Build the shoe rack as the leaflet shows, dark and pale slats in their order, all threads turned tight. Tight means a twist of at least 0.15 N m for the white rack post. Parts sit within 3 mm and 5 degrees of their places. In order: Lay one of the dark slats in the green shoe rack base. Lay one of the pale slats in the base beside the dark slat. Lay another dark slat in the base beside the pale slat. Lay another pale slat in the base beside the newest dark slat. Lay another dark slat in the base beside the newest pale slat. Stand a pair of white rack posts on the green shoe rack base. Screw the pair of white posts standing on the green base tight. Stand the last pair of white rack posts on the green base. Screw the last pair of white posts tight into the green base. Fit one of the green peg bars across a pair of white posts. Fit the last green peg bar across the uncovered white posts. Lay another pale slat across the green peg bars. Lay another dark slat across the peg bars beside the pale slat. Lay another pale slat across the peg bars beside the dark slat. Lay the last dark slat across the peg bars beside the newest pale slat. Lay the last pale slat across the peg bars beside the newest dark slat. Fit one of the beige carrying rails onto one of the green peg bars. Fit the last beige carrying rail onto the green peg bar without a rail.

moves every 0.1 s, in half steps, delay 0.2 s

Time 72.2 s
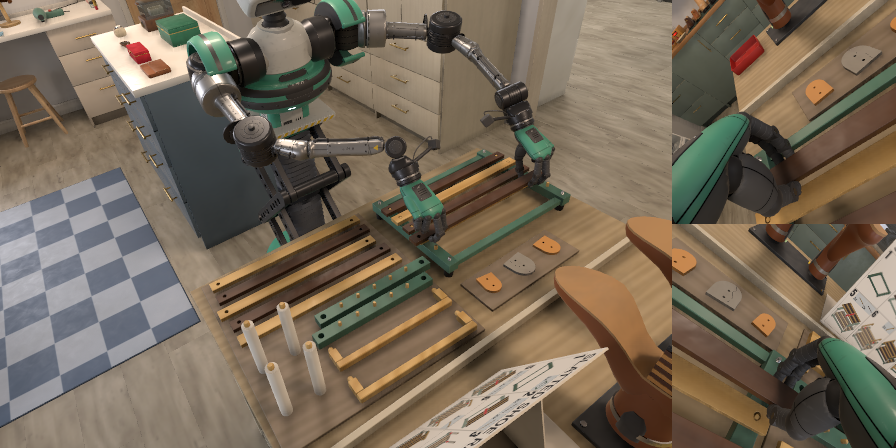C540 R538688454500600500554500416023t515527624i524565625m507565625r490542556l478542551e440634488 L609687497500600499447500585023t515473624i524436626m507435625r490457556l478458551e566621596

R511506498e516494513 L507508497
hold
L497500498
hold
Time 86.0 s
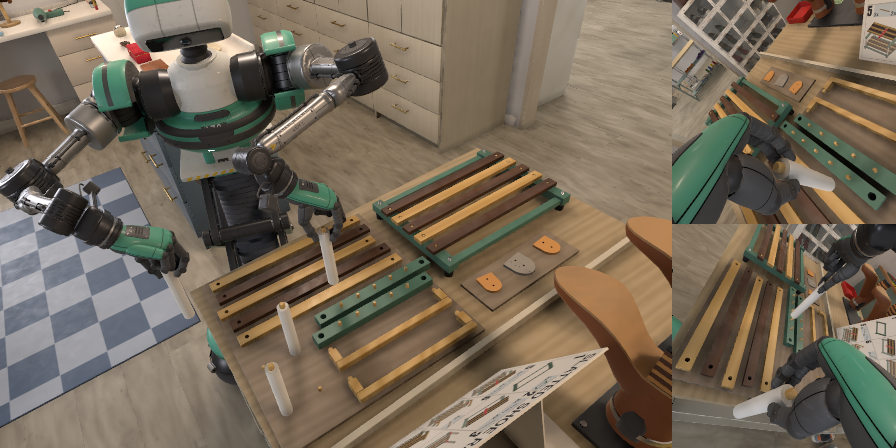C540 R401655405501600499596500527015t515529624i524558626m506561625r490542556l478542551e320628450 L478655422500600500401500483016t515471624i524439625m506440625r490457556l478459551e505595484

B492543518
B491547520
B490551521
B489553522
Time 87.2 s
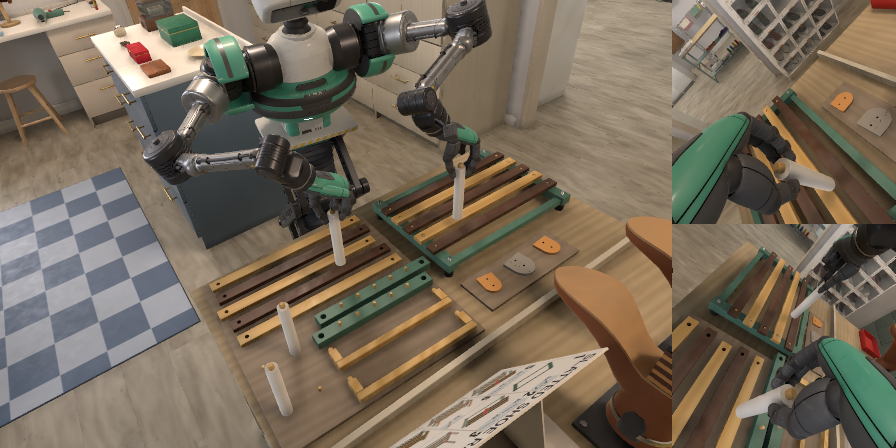C540 R485655439500600499589500545015t515529624i524557625m507561625r490543556l478542551e396628468 L557656470500600500406500465016t515471624i524439625m506440625r490457556l478459551e572595536

Lt502484495 B490553522
B490550521
B491546519
B492542517
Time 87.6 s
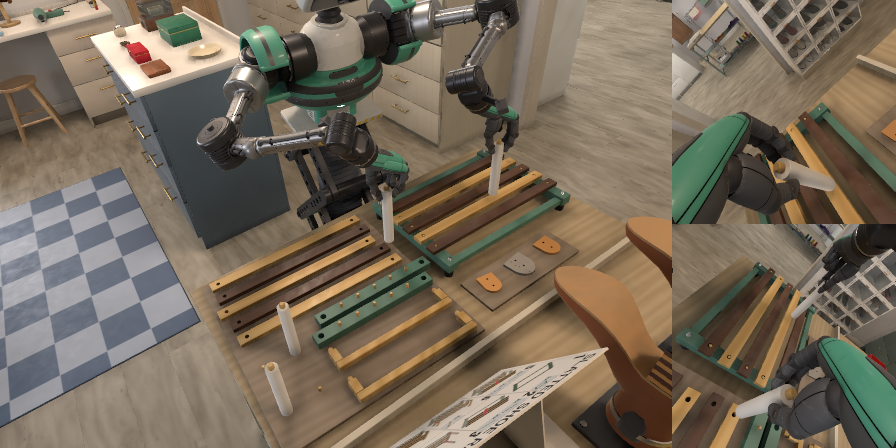C540 R514655455500600499586500551015t515529624i524557625m507561625r490543556l478542551e424628478 L584656491500600500409500459016t515471624i524439625m506440625r490457556l478459551e594595558

B493538516
B494533514
B495528511
Rt502517495m499491496 B496522509
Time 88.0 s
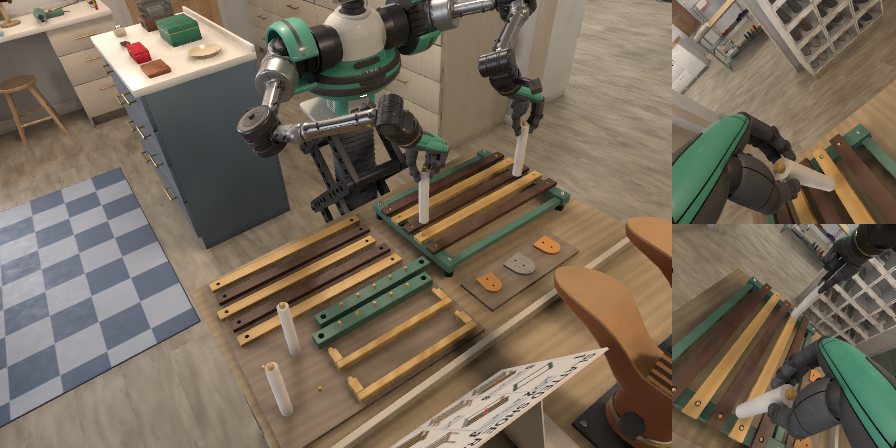C540 R536655469500600499583500556015t515529624i524557625m507561625r490543556l478542551e444628487 L604655509500600500411500454016t515470624i524438625m506440625r490457556l478459551e610595576

B497516507
L497498498 B498510505
hold
hold
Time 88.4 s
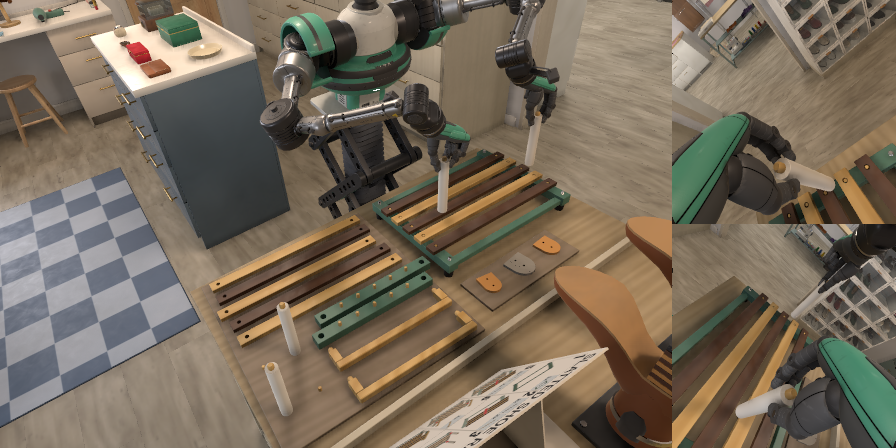C540 R548655477500600499581500558015t515529624i524557625m506561625r490543556l478542551e455628492 L614656519500600499413500451016t515470624i524438625m506440625r490457556l478459551e618595586

hold
hold
hold
hold
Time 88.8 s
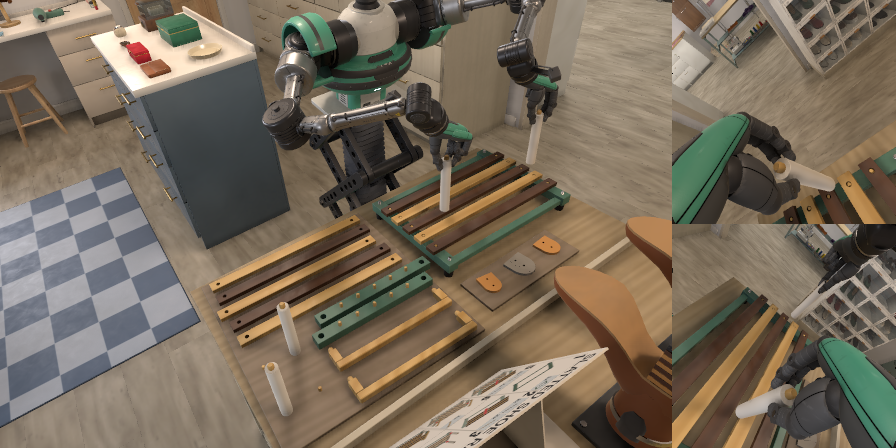C540 R548655478501600499581500558015t515529624i524557625m506561625r490543556l478542551e456628492 L615655520500600500413500451016t515470624i524438625m506440625r490457556l478459551e619595587

R500498486 L507498490e491490492
R498500463 L515498474e483482479
R497500433 L528500451e471480464
R499500408 L539500435e464490452
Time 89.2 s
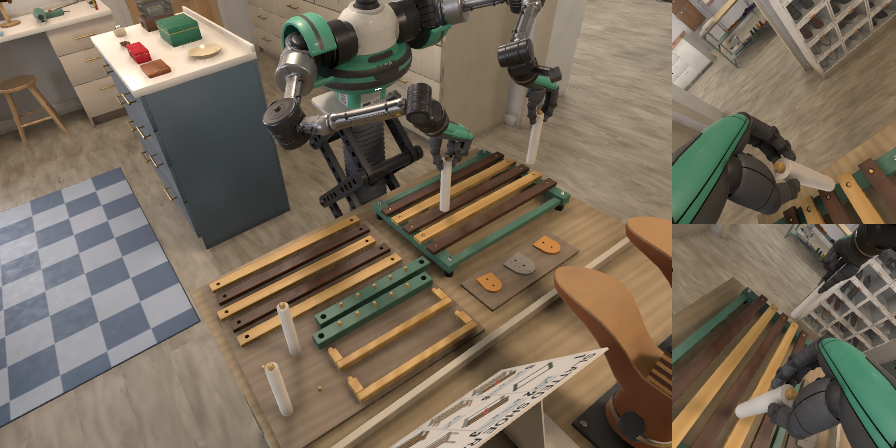C540 R548655477501600499581500558015t515529624i524557625m506561625r490543556l478542551e457628492 L615655519500600500413500451016t515470624i524438625m506440625r490457556l478459551e618594587

R499500393 L547498423e459506442
R500496392 L547496423
R499502411 L538502436
R499504430 L529506452
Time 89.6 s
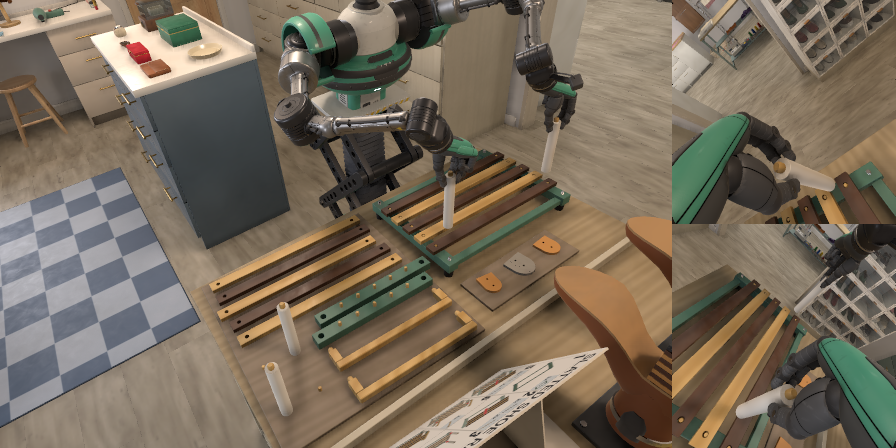C540 R547655458501600500581499558015t515529624i524557625m506561625r490543556l478542551e466625491 L623655506500600500413500451016t515470624i524438625m506440625r490457556l478459551e610593577

R499508447 L521510466498502499500
R499510466 L512512479
R499508483 L507510490
R499504494497500501500
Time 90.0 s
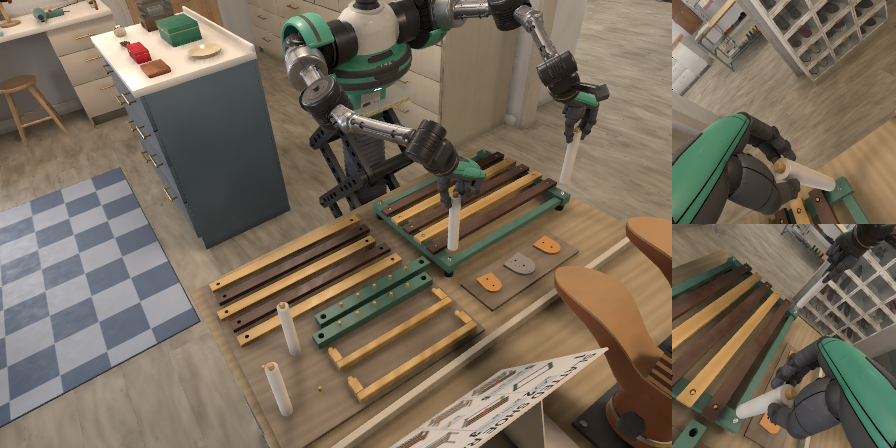C540 R547657442501600501581499559015t515529624i524557625m506561625r490543556l478542551e484617493 L629657494499600500413500451016t515470624i524438625m506440625r490457556l478459551e602599567

hold
hold
R500498500
hold
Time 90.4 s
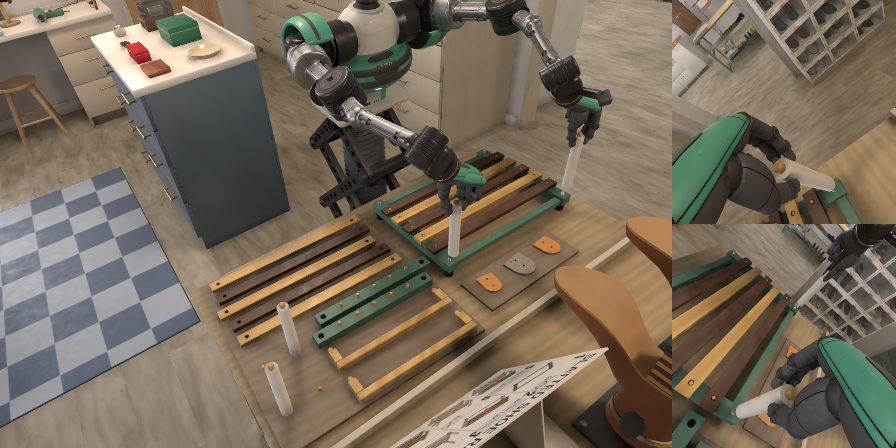C540 R547659440501600500581500559015t515529624i524557625m506561625r490543556l478542551e490614495 L630658493500600500413500451016t515470624i524438625m506440625r490457556l478459551e601600566

hold
R495502504 L494506501
R489506509 L488510499
R490508508 L491510499
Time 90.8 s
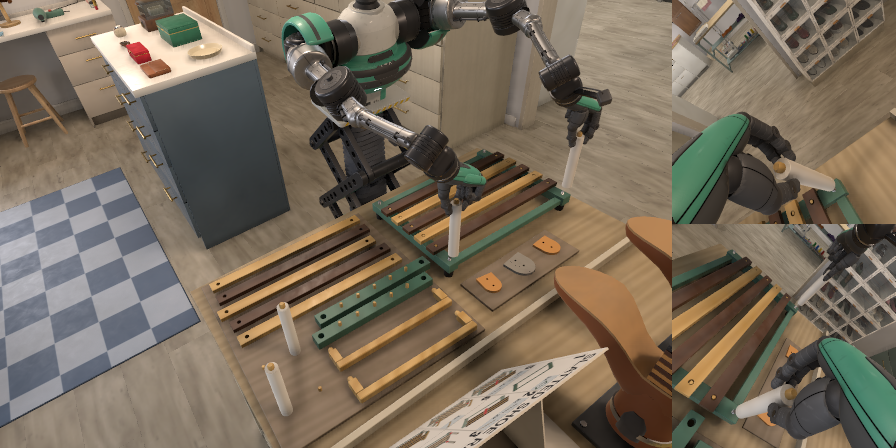C540 R547658440501600499581500559015t515529624i524557625m506561625r490543556l478542551e490614495 L630658493500600500413500451016t515470624i524438625m506440625r490457556l478459551e601600566

R495508504 L496506499
R501508503 L499508502
R502508501 L502510501
R500510500 L502512501
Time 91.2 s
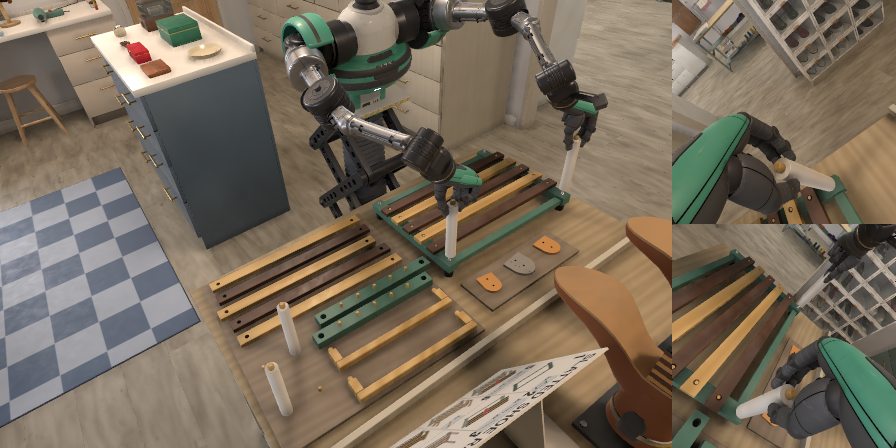C540 R545660441501600499581500559015t515529624i524557625m506561625r490543556l478542551e483618493 L628660493500600500413500451016t515470624i524438625m506440625r490457556l478459551e601601565

R498510499 L499510502
R500508500 L501508503499500502500
R503506502499500502500 L503506502498500503500
R503504502 L503504502
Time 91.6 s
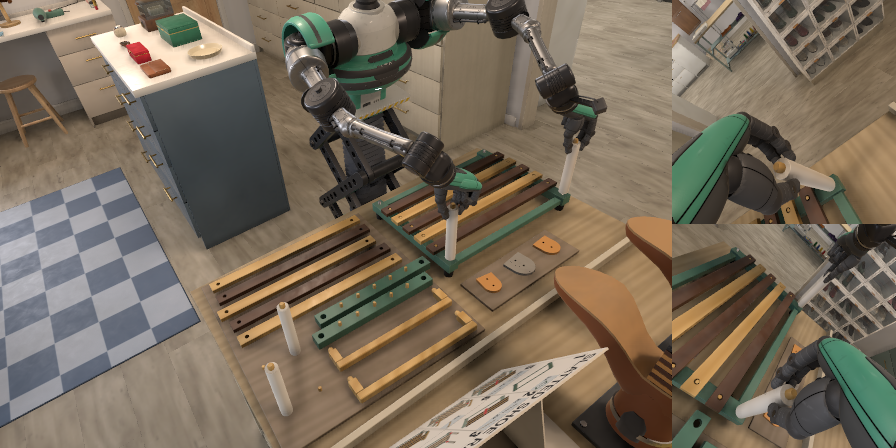C540 R545663441501600499581500558015t515529624i524557625m506561625r490543556l478542551e483619493 L628663493500600500413500451016t515470624i524438625m506440625r490457556l478459551e601602565

hold
hold
R502502501500524500500 L500502500500524500500
R502502501500550500500 L502502501500550500500
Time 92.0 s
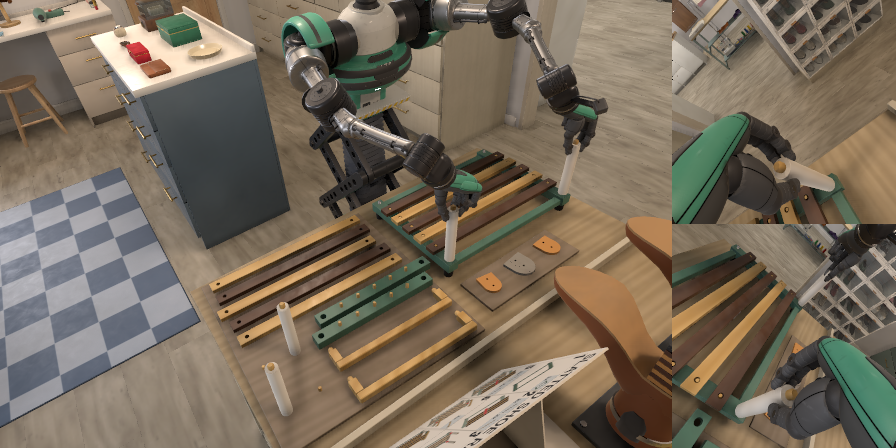C540 R545663441500600499581501558015t515529624i523557625m506561625r490543556l478542551e483620493 L629664493498600499413498451016t515470624i524438625m506441625r490457556l478459551e602603566

R502502501500560500500m500492497e408530490 L502502501500560500500
R503502502500570500500 L502504501502570501500
R504502501500588500500 L503504499502588501500t499484495
R503504499501600498500 L503504499501600503500e553488579
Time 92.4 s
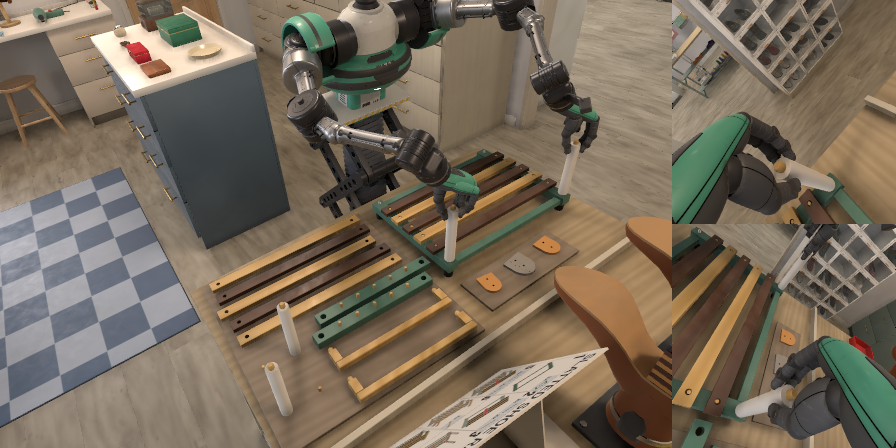C540 R546663441499600499594501533015t514529624i523557625m506561625r490543556l478542551e470625492 L629664493498600499402498478016t516470624i524438625m505441625r490457556l478459551e608599572

R503504499501602498500 L502504501501602503500
R503504499500600500500 L502506501499602502500e543506577
R501504498500600500500t504518495 L500506500499602502500
R501504498500598500500 L500506500499598502500e526520551
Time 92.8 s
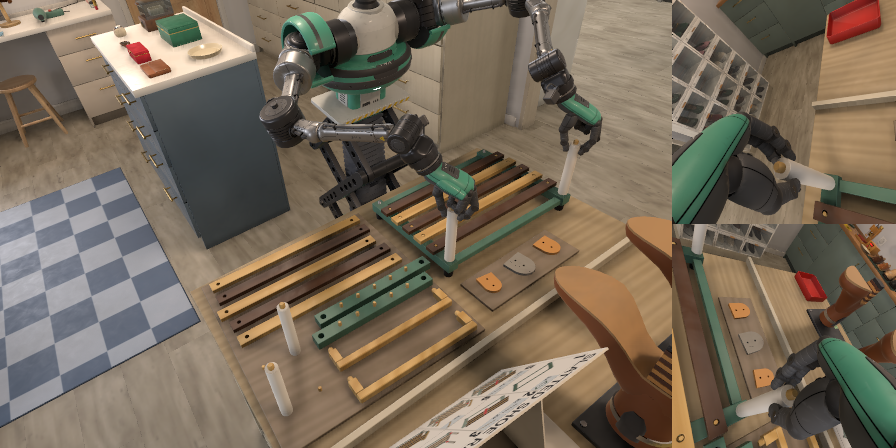C540 R546663441499600500593501464015t514529624i523556625m506562625r490543556l478542551e454627492 L629663493498600502411497546016t516470624i524438625m505441625r490457556l478459551e619597587

R499502497499592502500 L500506500499592502500
R499504497499588502500e545492494 L500506500499588502500
R499504497499586502500 L500506500500586500500
R497502498501586503500 L498506499500584500500
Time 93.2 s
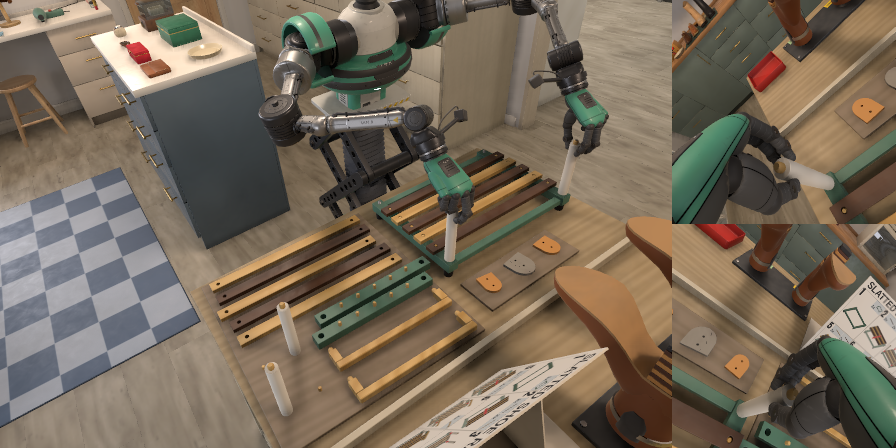C540 R547663440500600501547501412014t515530624i523556625m506562625r490543556l478542551e455626492 L629663492499600502463498593016t515470624i524438625m505441625r490457556l478459551e625601598

R497502498501588503500 L499504497502588501500e493564471
R497502498501594503500 L501504498502594501500
R496502499501592503500 L500504500501592503500
R494502501501572503500 L498504499499572502500
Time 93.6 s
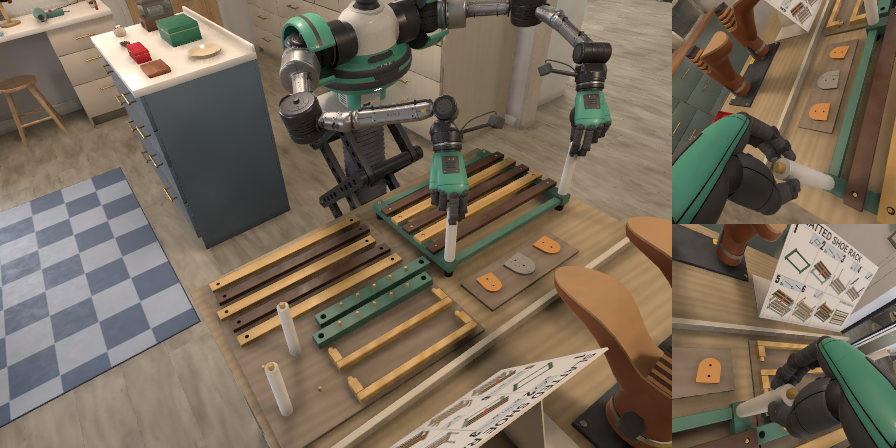C540 R546663439501600501485501401014t515530624i524557625m506562625r490543556l478542551e469625491 L629663492502600503526497597016t515471624i524439625m505441625r490457556l478459551e626611596

R496502502501552503500 L498504499499552502500
R496502502501544503500 L500504500502544501500
R496502502502542501500 L501504498502542501500
R496502502502538501500 L500502500500538500500
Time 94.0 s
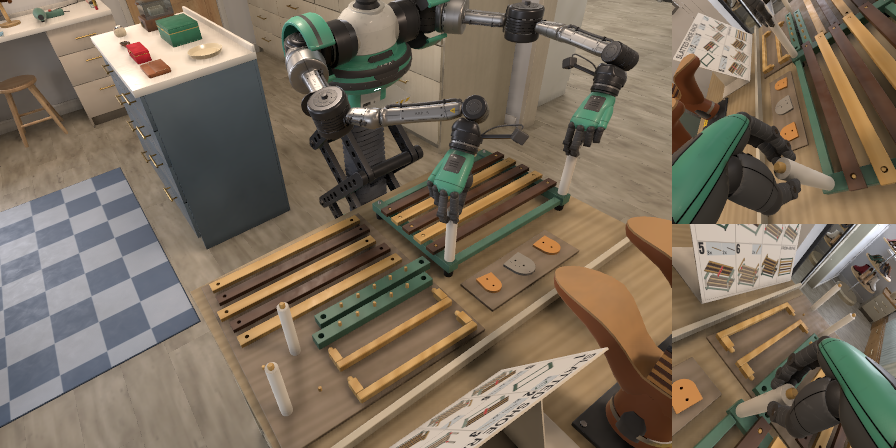C540 R546663439501600500436501423014t516530624i524557625m506562625r490543556l478542551e484624494 L629663492502600501572498569016t516471624i524439625m505441625r490457556l478459551e619616583

R498502503502522501500 L498502499500522500500
R498500503501508503500t500516495i498491497 L500502500501508498500
hold
L500502500t498484495m500506498
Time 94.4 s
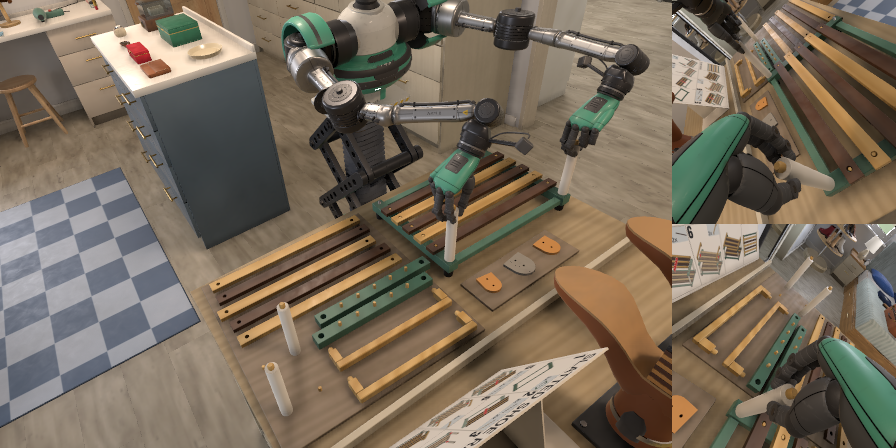C540 R546664439501600500419501441014t517530624i524557625m506562625r490543556l478542551e492623497 L629664492501600501587499549016t516471624i524438625m505441625r490457556l478459551e608615570

hold
R498502503502496501500t499511497i499494498m500493498 L500502500500496500500t498489497i499506498m500504498
R498502503502484501500t500503499i500498499m500498499e478498490 L500504500500484500500t500497499i500502499m500501499
R499502504502470501500t500499500i500501500m500501500 L498504503499470502500t500501500i500499500m500499500
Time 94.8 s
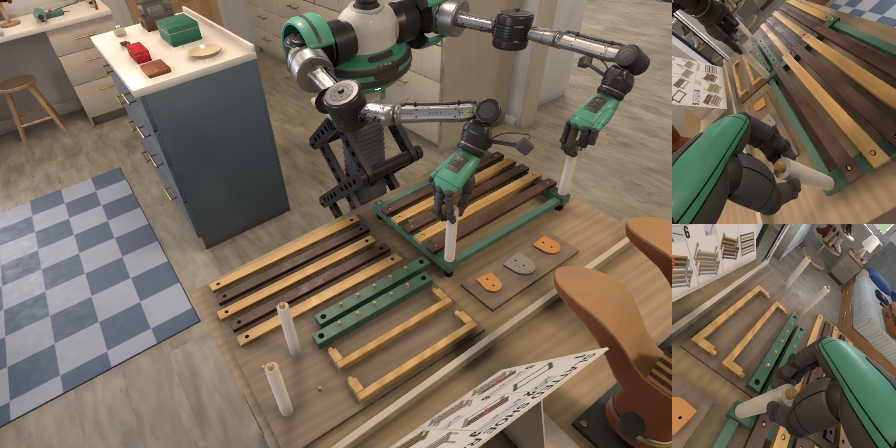C540 R546663439500600500419500441014t517530624i524557626m506562625r490543556l478542551e493623497 L629664492502600501587498549016t516471624i524438625m505441625r490457556l478459551e608615570

R498504506502464501500t499499500i499501500m500502500 L497504505499464502500i500498500m500499500
R498504506502464501500t499498500i499502500m500502500 L497502505499462502500t501501500i500498500m500498500e542500564
R498502503502464501500t499498500i499501500m500502500 L496500507499462502500t501502500i500497500m500498500
R498500503500450500500t499494500i500507499m500506500r500499502l500499501 L496500507497450501500t501505500i500494500m500492500r500501502l500501501
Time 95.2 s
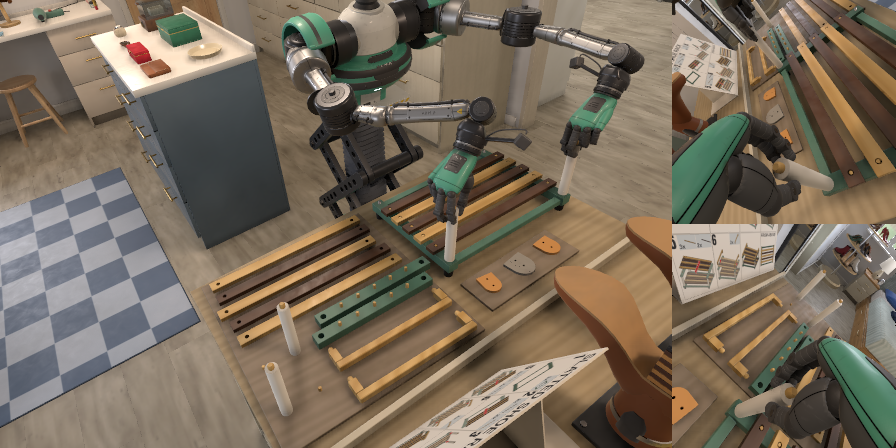C540 R546664439500600500431500428018t518528624i524560626m506563625r490543556l478542551e486624495 L629664492501600501577498564019t515473624i524437625m505440625r490457556l478459551e617617581

R498500503501426498500i500511499l500498503 L499502504497426501500t500505500m500490500r500502503l500501503
R499500502503410499500t498498500i500511499m500504500r500498506l501498506 L501500503497410501500t499502500r500503504e528474569
R499500502501410498500i500504500r500499504l500500504 L498498499499410502500i500498501m501497500r500501506l501501505
R499500502501414498500i500499500l500500503e423496497 L498498499500414500500m501500500
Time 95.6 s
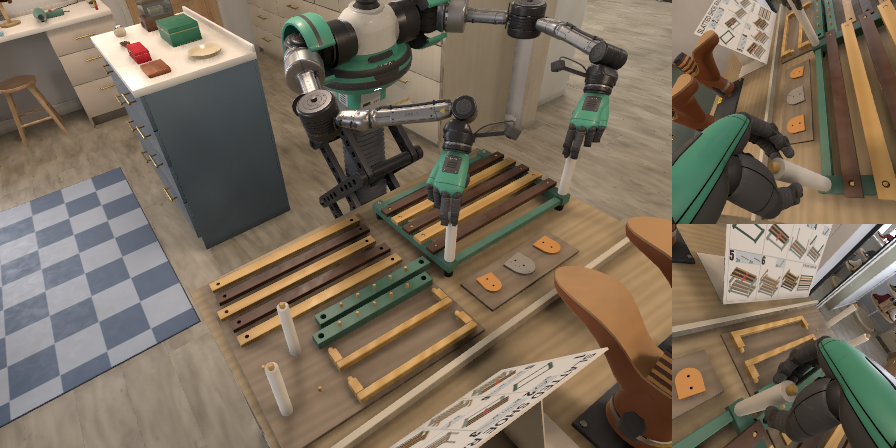C540 R546664440500600500465500406030t517523624i524567625m506569625r490542558l478541552e474625492 L629665493501600501545499589030t516477624i524432625m506432625r490458558l478459552e625615595

R500498500501416498500r500500502l500500502 L498500499500414500500r500500504l500500503
R500498500501416498500 L500500500498414499500m500501500l500500502e497486493
R500498500501410498500r500500502 L501500498498410499500r500500502
R500500500501404498500r500500502l501500501 L501498498500402500500
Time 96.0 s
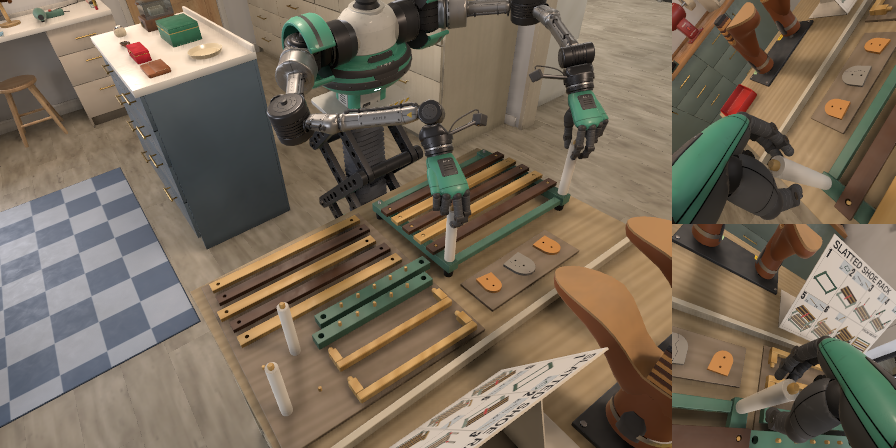C540 R546664440499600500529501404032t515523624i524571625m506570625r490541562l478540557e458625492 L629664493500600501482499598033t515477624i524430626m506429625r490459564l478460557e627608601

R499500497501402498500r500500502 L501498498501398498500r500500501l501500501
R499498497502402497500 L502500497501398498500
R501498498502400497500l500499501 L501500498501400498500e459498420
R501498498501400498500 L502500501501398498500e449498413
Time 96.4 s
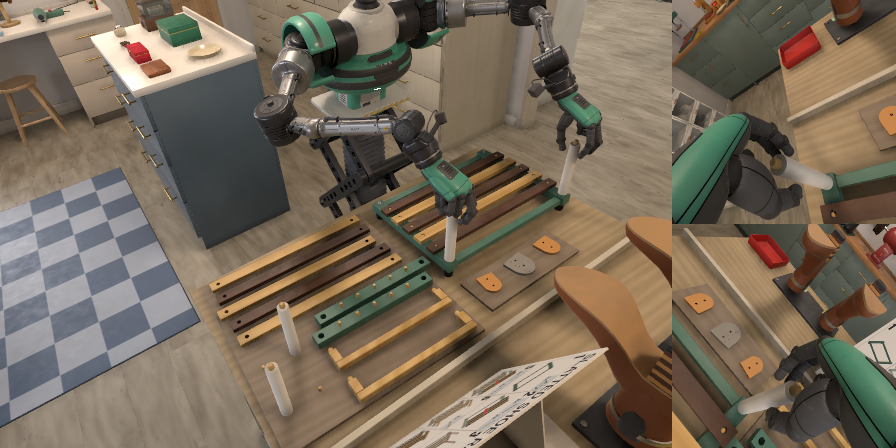C540 R546664441498600500584501446032t515523624i524570625m506570625r490541565l479540559e452626493 L629664493500600500423500563033t515477624i524430626m506429625r490460566l478460559e624607594

R502498501499406497500 L500498500501404498500e441496415
R501498503499416497500 L499498502503416499500
R500498500500426500500 L497496501502424501500
R499500502499448502500 L496502502500446500500
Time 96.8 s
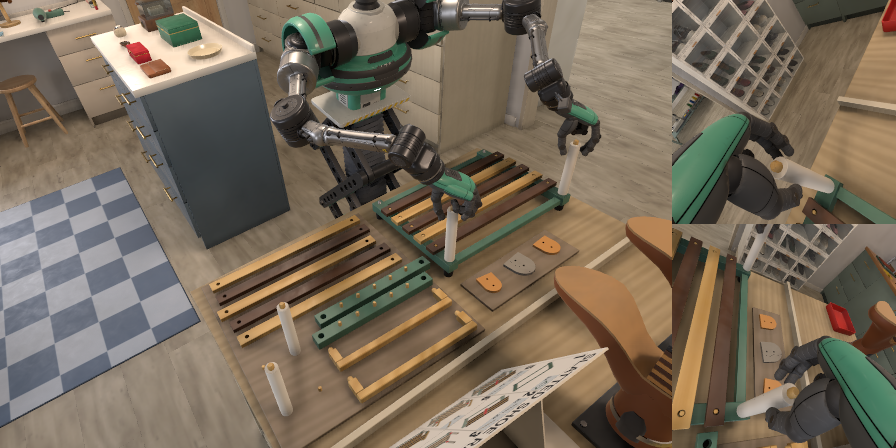C540 R546664441500600501599500515032t515523624i524570625m506570625r490541565l478539560e464626492 L629665492500600499400500495033t515477624i524430626m506429625r490460566l479460559e614606577

R499498502499476502500
hold
L499498502502500501500
hold
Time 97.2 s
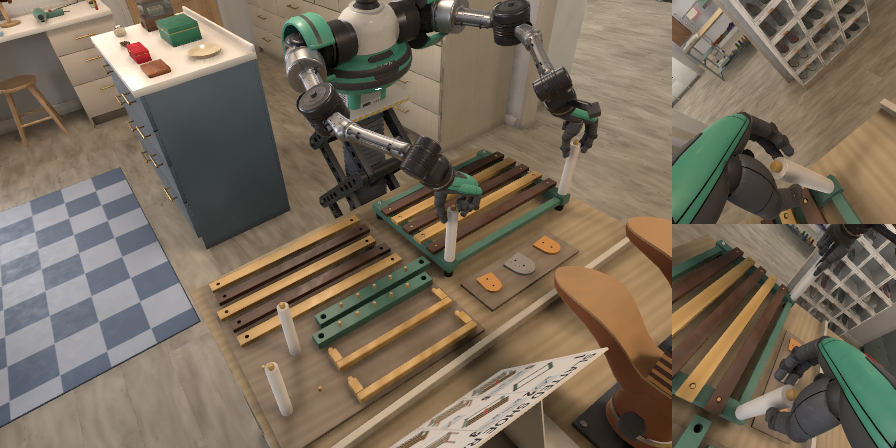C540 R546664441500600501586500551032t515523624i524570625m506570625r490541565l478539560e480621493 L629665493500600500409500458033t515477624i524430626m506430625r490460566l479460559e605609568

L498500499500500500500
L500500500
Li500502500m500501500
R500498500t500505500i500496500m500495500 L502496501t500496500i500506500m500505500
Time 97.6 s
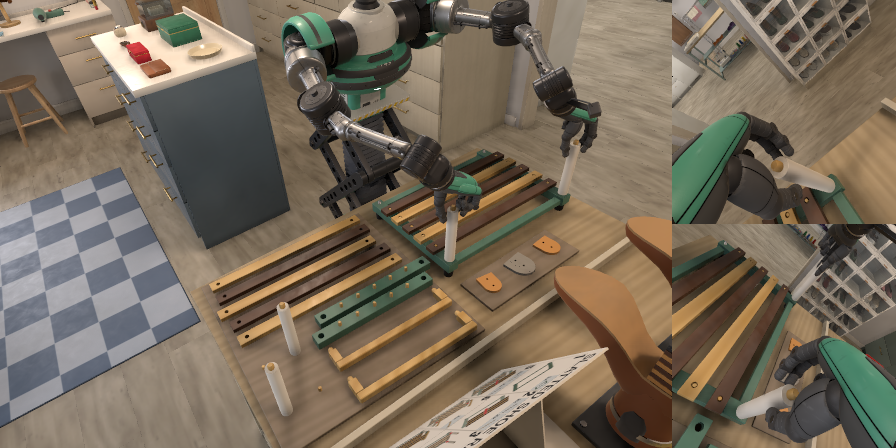C540 R546664441500600500586500551032t515523624i524570625m506570625r490541565l478539560e480621493 L629665493500600500409500458033t515477624i524430626m506430625r490460566l479460559e605609567

R501498498 L501494498i500506500
R501500498t500505500i500496500m500495500 Lt500496500i500506500m500505500
R501500498t500499500i500496500m500495500 L501498498t500496500m500505500
Ri500496500 Lt500496500
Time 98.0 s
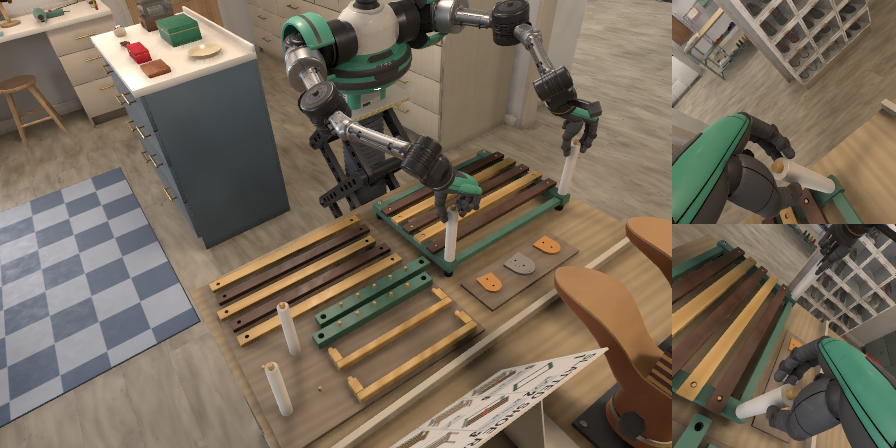C540 R546664441499600500586500551025t515526624i524567625m506566625r490541565l478539560e481621493 L629664492500600500409500458025t515474624i524434626m506433625r490460566l479460559e605609567

Rt500505499i500499500m500499499 L502500501500502500500t500496500
R500500500500518500500t501519495i499494498m500494497r500500498l501500498 L499500502500518500500t501495499i499505499m500503499
R500500500500546500500t502525492i499491497m500490496r500500497 L500500500500544500500t501486496i499509497m500507497r500500497l500500498
R501500503498564499500i499492497l501501497e400530488 L499500502500562500500t501482494i498510497m500508496e548480554
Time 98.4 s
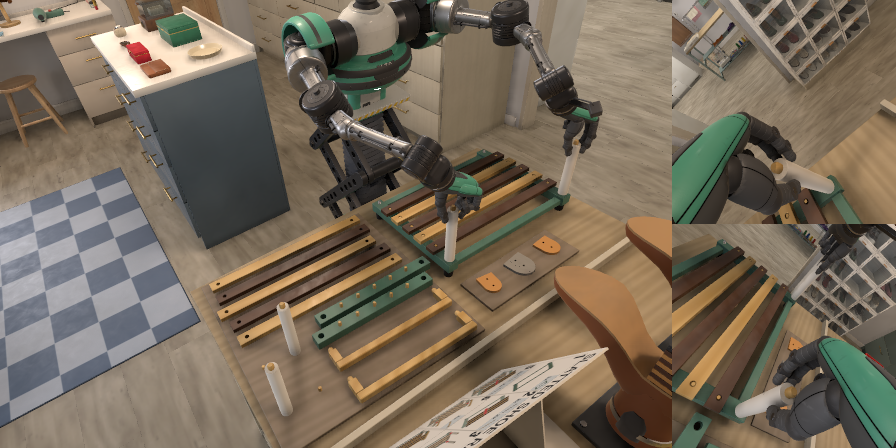C540 R546664440499600500586500551021t515527624i524563625m506562625r490541565l478539560e481620493 L629664492500600500409500458019t515472625i524438626m506437626r490460566l479460559e605609567

R502500501498576499500t502521493m499491496r500500497 L501500503500578500500t500488496i499506498m500505497r500500497l501500497
R503500502500590500500t502520494r500500497l501500497 L501500503501590503500t500492498i499504499m500504499r500500497
R503500502500598500500t502521493m499490496l500500498 L501500503501598503500m500504498r500500497l501500498e551490582
R502500501501600498500t503522493i498492498r500500497l500500498 L499502502499600502500t499490497i499505498m500505498r500500497l500500498
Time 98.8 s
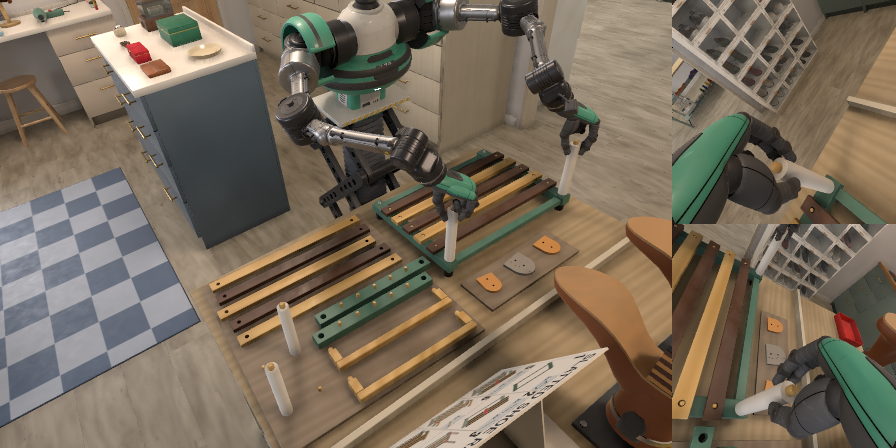C540 R545664440499600500600501510016t515530624i524562624m506562625r490541562l479540557e463626492 L629664492501600500400501501016t516470624i524440625m506438625r490460563l479460557e614606577

R502500501501600498500 L499502502499600502500r500500497l500500498
R503500499500600500500t502520493i499493498m500491496r500501497l500501498 L499502502501600503500l500500498
R503500499499596502500t502518494l500501498e521490494 L499502502501596503500t499490497i499507498m499506498r500499497l500499498e517512550
R501500498499592502500t502517495i499494498m500492497l500501498 L499502502499590502500t499488497m499507498l500499498
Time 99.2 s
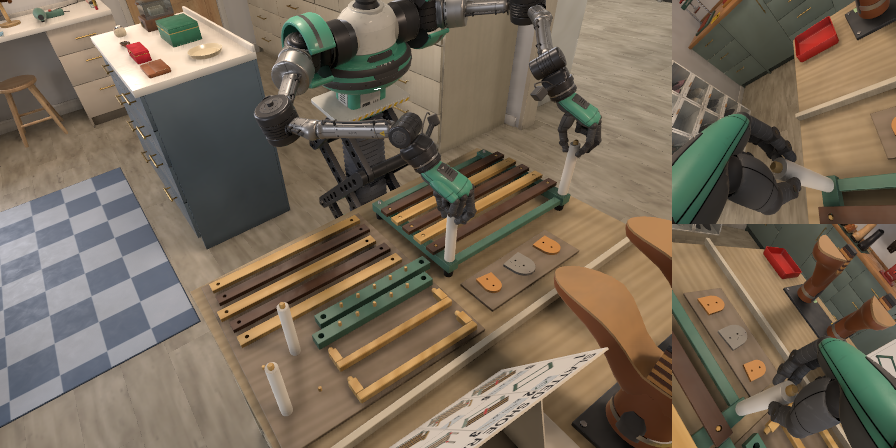C540 R545664440500600501580501441016t515531624i523562625m505562625r490541559l479540554e452625493 L629664492500600500426500568016t516470624i524439625m507437625r490460560l479460554e624606594

R501500498499588502500t502516495i499495498r500501499 L499502502499588502500m500508497
R501500498499588502500t502515495m500493497l500501499 L499500502501588503500i498507498r500499499l500499499
R499500497499590502500r499501499e577494501 L499500502501588503500
R499498497501592503500i499496499r499501499 L497500501501590503500t500490497i498506498m500506498r499499499
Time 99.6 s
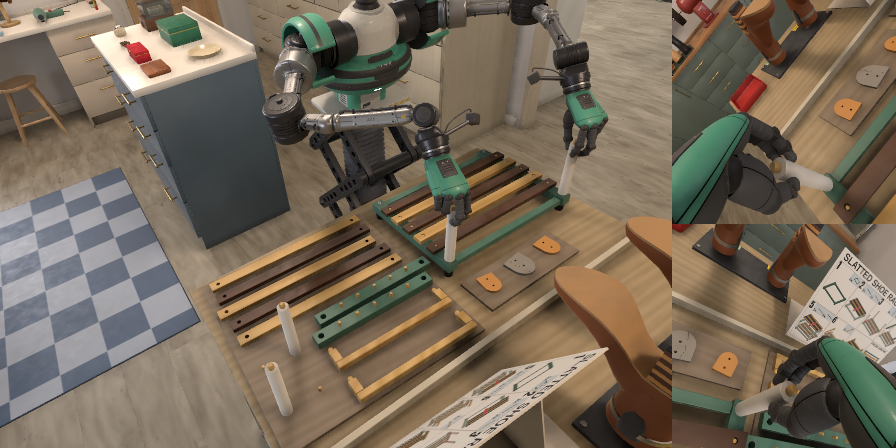C540 R546664440500600500525500403016t515530624i523562625m506562625r490542557l478541552e458624491 L629664492501600500486500599016t515469624i525440625m506437625r490459557l479459552e627609601

R498498499501594503500t503519494i499495498m500492496 L496500502501592503500t500491497i499505498r499499499
R498498499499590502500t504521493i499494498m500491496 L496500502499590502500t500492497m500505498r500498499
R498498499499586502500 L497498501500584500500i499504499m500506498
R497498501502564501500i499494498 L496498502500564500500t501490497i499504499
